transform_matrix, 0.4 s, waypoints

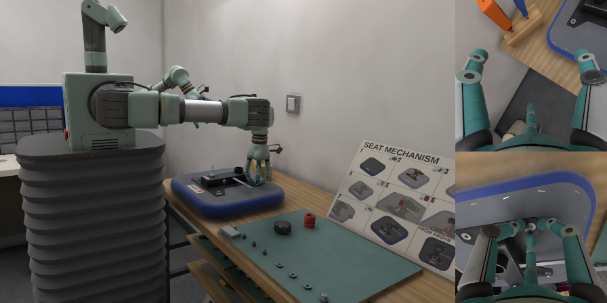R 577 -66 75, 0 0 -100, -60 -80 0, 24, tips 0 -20 147, 17 10 147, -17 10 146. L 536 306 266, 50 -31 -81, -50 -86 1, 142, tips 0 82 147, 71 -41 147, -71 -41 147. Base. Camera -96 -1061 479, 46 85 -24, 88 -47 3
right matrix: 0.802 -0.597 0.002 0.577 -0.597 -0.802 0.003 -0.066 -0.001 -0.003 -1.000 0.075; gripper: 0.024; thumb: 0.000 -0.020 0.147; index: 0.017 0.010 0.147; middle: -0.017 0.010 0.146
left matrix: 0.703 -0.505 0.501 0.536 -0.402 -0.863 -0.306 0.306 0.587 0.014 -0.809 0.266; gripper: 0.142; thumb: 0.000 0.082 0.147; index: 0.071 -0.041 0.147; middle: -0.071 -0.041 0.147
base: 0.000 0.000 0.000

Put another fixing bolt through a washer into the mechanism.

right matrix: 0.656 -0.755 0.002 0.578 -0.755 -0.656 0.002 -0.065 0.000 -0.002 -1.000 0.098; index: 0.017 0.009 0.146
left matrix: 0.702 -0.505 0.502 0.536 -0.402 -0.863 -0.305 0.306 0.587 0.013 -0.809 0.266
